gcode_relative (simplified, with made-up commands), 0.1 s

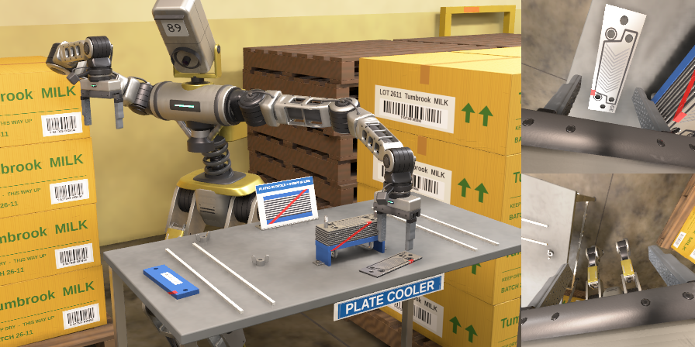R 398 -68 328, 0 0 -100, 0 -100 0, 110. L 233 739 64, 0 -1 -100, -30 -95 1, 74. Base. Camera 1770 1291 658, -82 -51 -25, -52 85 -2

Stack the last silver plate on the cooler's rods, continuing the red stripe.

T2 G91 G1 X-1.6 Y-1.0 Z-6.5 A0.0 B0.0 C0.2 S73.9
